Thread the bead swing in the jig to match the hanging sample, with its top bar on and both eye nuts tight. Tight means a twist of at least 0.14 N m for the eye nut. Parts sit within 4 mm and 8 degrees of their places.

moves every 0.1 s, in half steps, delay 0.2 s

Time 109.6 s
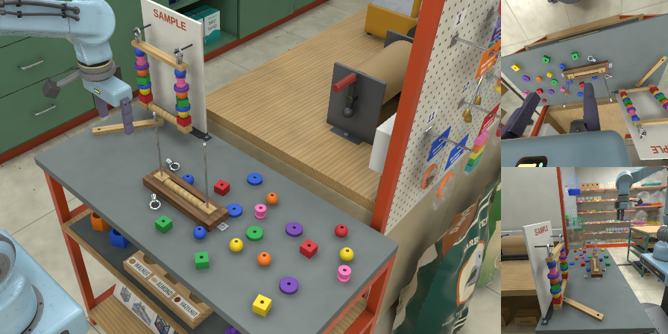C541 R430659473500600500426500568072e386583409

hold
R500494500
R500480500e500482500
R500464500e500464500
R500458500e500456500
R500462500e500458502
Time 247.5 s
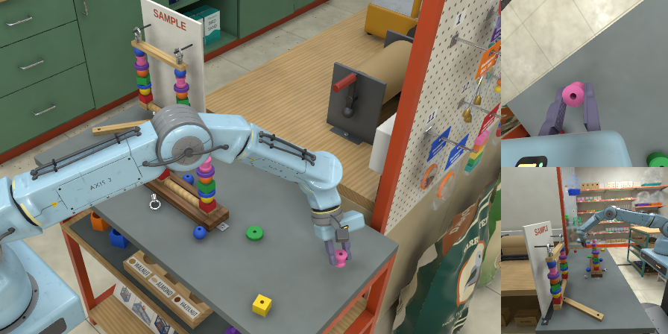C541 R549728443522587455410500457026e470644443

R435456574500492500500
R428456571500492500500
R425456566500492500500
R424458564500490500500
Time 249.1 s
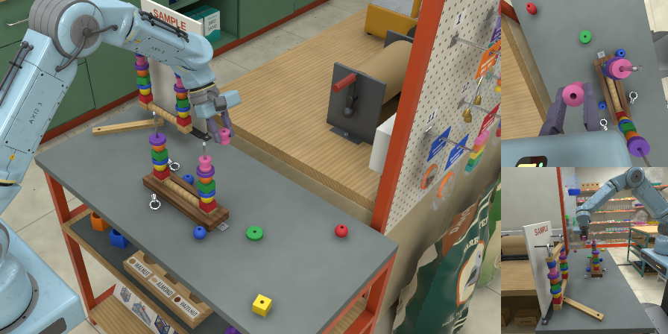C541 R482689498533587463424500435025e422603463

R412456546498492500500
R409458541498492500500
R407466533500492500500
R409476524500492500500
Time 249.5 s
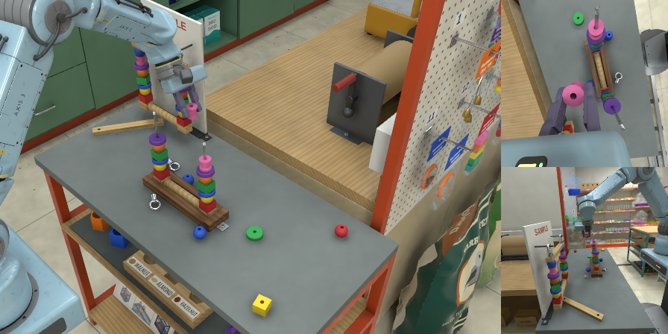C541 R463680508535587464429500429025e410597463

R425490523
R446500522500498500500
R471506515
R487506507
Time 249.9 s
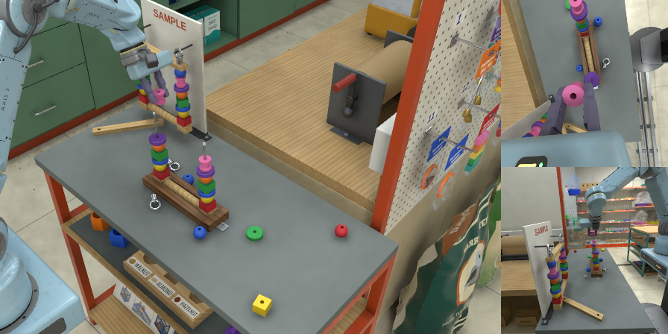C541 R446677514537586466432500427025e402595463

hold
hold
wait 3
R501502487
R505504474
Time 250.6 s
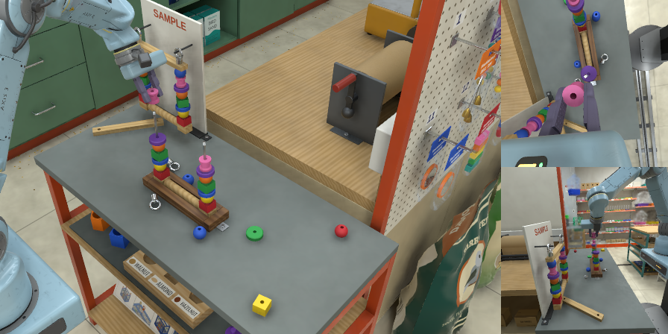C541 R445678514537587466432500427025e402595464

R506506470
R503508477
R502510489
R502510498
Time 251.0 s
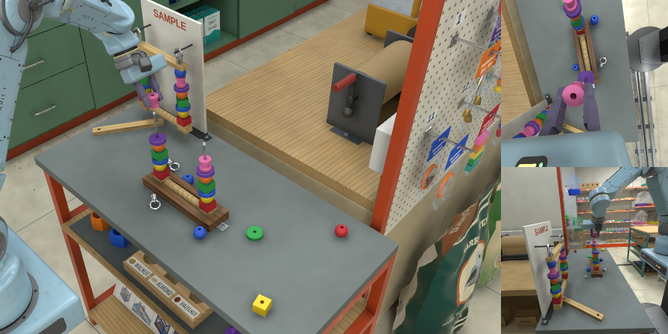C541 R446679510537587466432500427025e402593461

R500514500
R500514500
hold
hold
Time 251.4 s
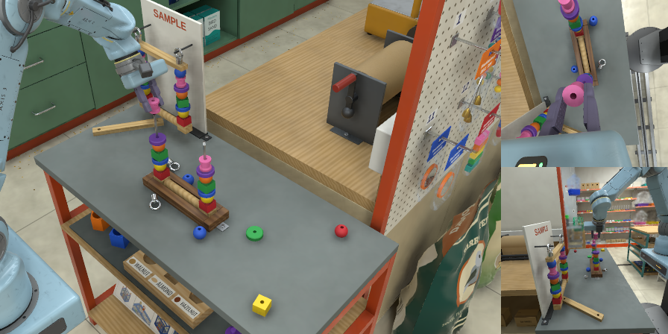C541 R446681509537587466432500427025e402594461

hold
R500518500
R500538500
R500556500
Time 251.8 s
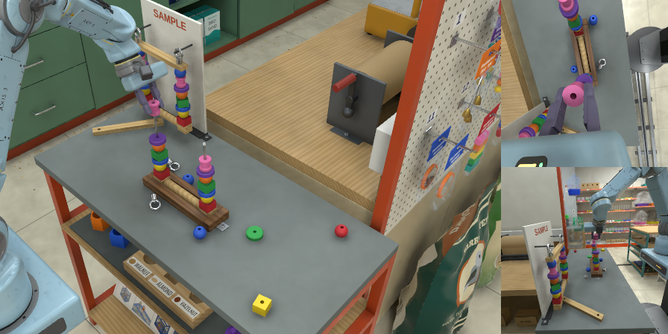C541 R446682509537587466432500427025e403594462

R500562500500498500500
R500556500
R500544500
R500530500
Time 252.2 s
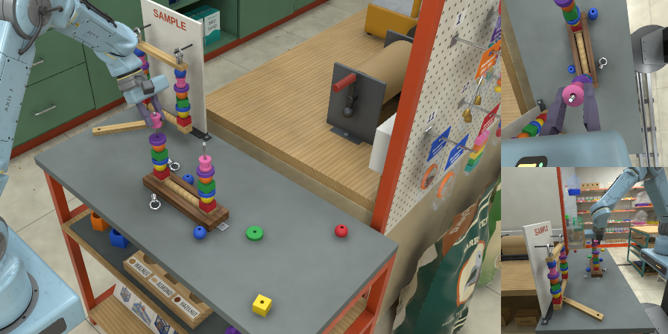C541 R446694509537586466433500426025e405599467

R500516500500500500515
R500506500
hold
hold
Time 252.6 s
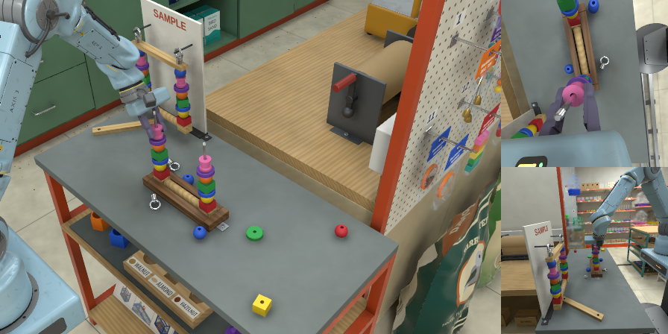C541 R446700509537586466433500426028e405601469

hold
hold
R490478502
R480454504
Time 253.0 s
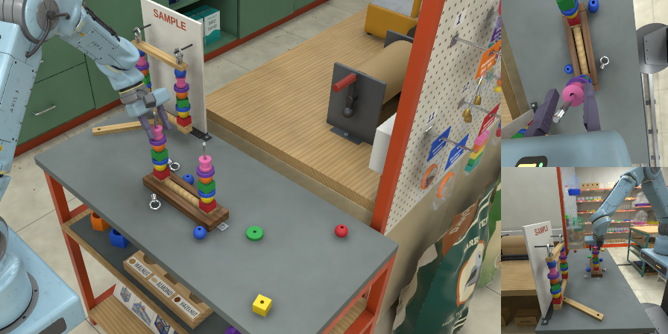C541 R446700509537586466433500426040e405601469

R479442507502492502500
R484440503503484505504
R489434486504476507500
R491428469506468507500
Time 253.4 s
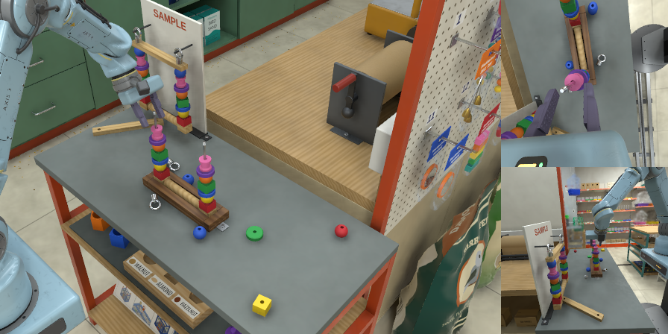C541 R442687509537588471439500421044e402595463

R494434456506468507500
R503448448504470509500
R517474437504468509500
R529498430504466509500
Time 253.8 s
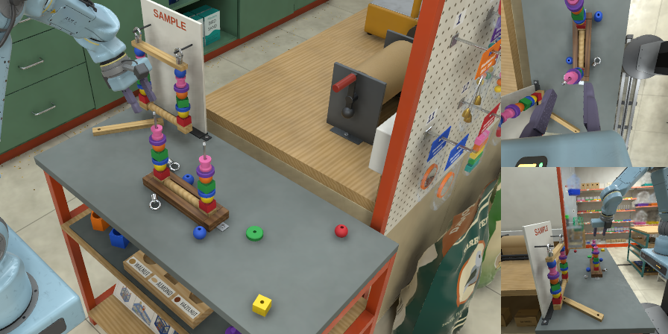C541 R441675501538591482457500410044e400584446

R539518428502466510500
R542530433502466510500
R545540435503466512500
R545544437501466512500
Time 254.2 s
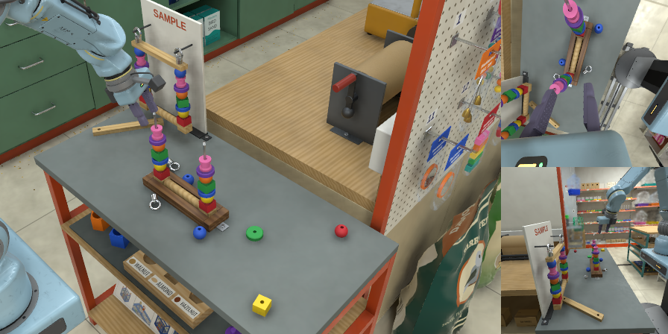C541 R449678486534594494482500402044e401579433

R546550441500464510500
R545552445500464510500
R544558449498464511500
R545564455498466511500
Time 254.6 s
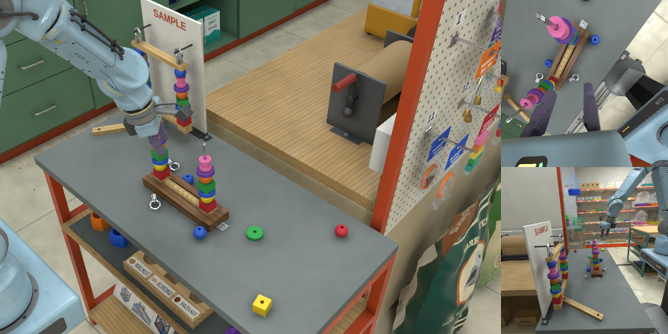C541 R458688473527596502508500400044e409580428

R543570464498466511500
R543574470496464511500
R541578481496464509500
R537580490496464509500
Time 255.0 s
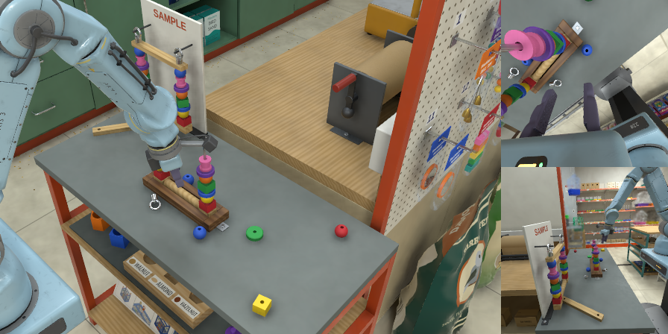C541 R468703465518598506534500406044e426586427

R532580495496466509500
R528578496494468510500
R522566497495476507500e564554502
R514552499497484503500e547544498
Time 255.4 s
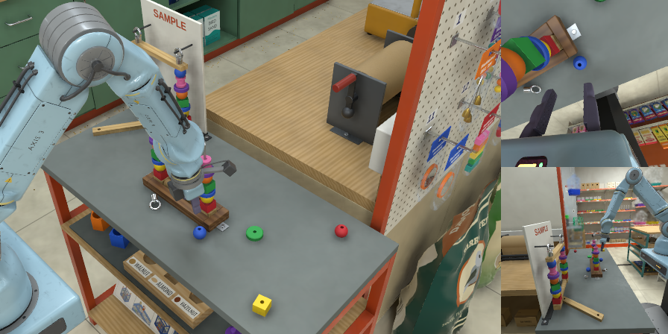C541 R475720463509599506557500418044e445599428

R506530499498492500500
R502514502
R500504502
hold
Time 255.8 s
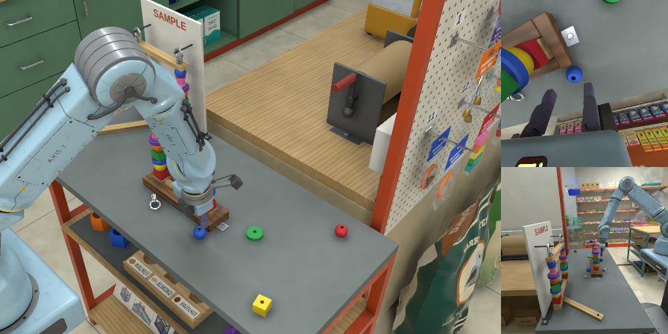C541 R477728463507600505563500423044e452605428

hold
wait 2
R500518500
R500538500
R502548500
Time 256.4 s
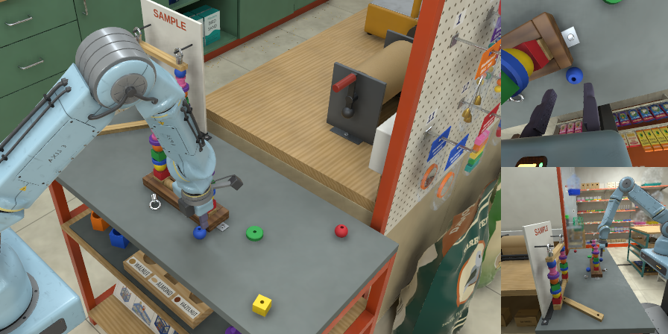C541 R477728463507600505563500422044e452606429

R502546500
R500536502
R499524504
R498510502
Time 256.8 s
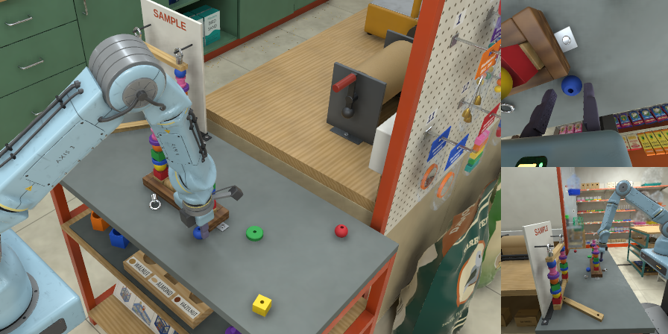C541 R477738463507600505563500422044e456613435

R498502500
hold
hold
R500500500500500500460
R500500500500500500460
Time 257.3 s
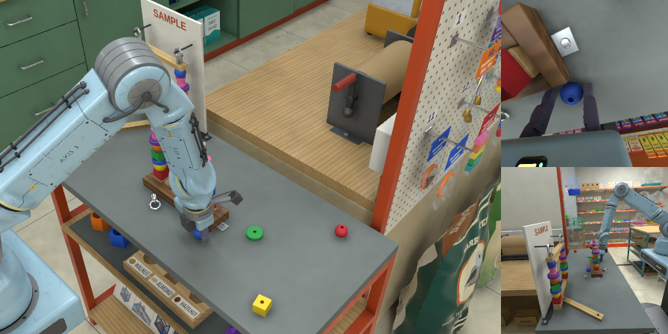C541 R477740464507600505563500422044e456613437

R500500500500500500460
R500500500500500500463
hold
hold
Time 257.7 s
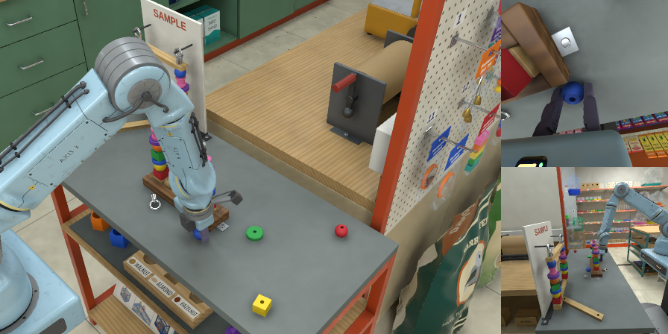C541 R477740464507600505563500422030e456613437

R500496500
R496478501
R492456500500504500500
R477440499500516500500
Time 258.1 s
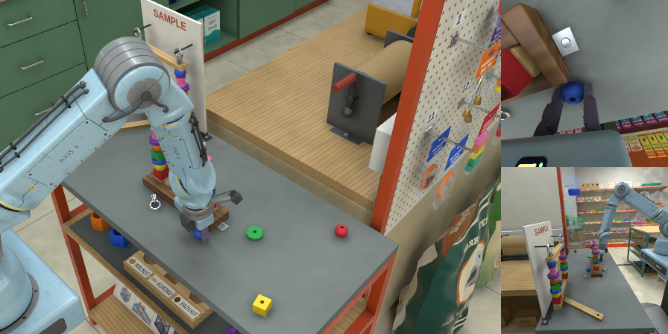C541 R477738464507600505563500422030e455612436

R463434500500528502500
R458428505500534500500
R462426513500536500500
R469420519500536500500
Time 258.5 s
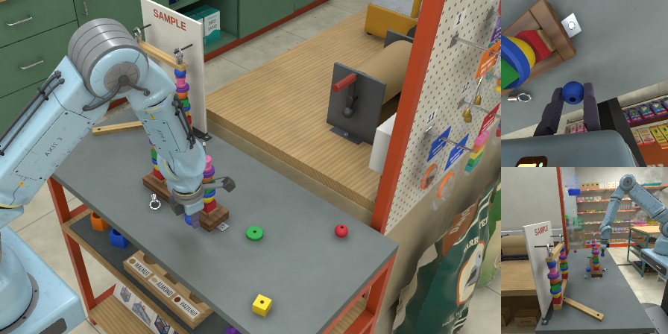C541 R470724464508600504548500412030e445600432

R479416523500536500500
R488412527500538500500
R492414528500538502500
R498414529500538502500
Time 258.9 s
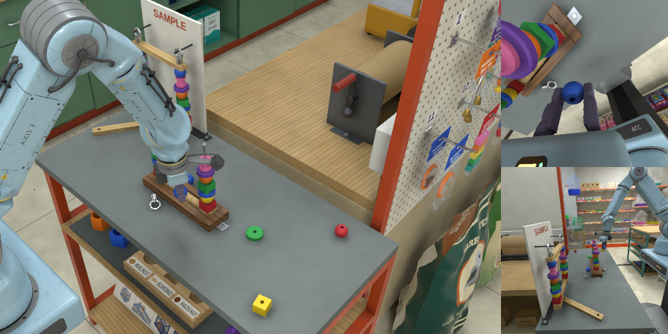C541 R465706469509600502522500402030e432590428

R505414532500538500500
R516420533500536500500
R524426534500534500500
R527442529500528500500
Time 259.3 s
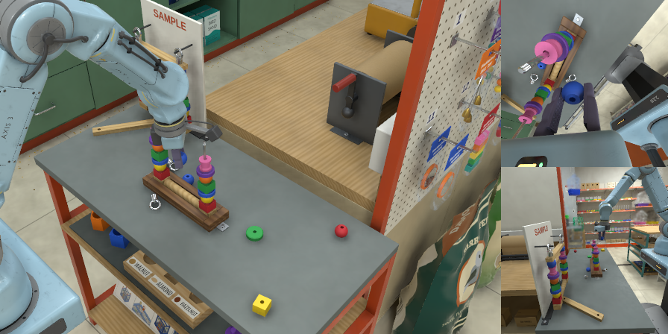C541 R466688476509600500494500400030e423584426

R526460523500520500500
R519478512500510500500
R511490506
hold
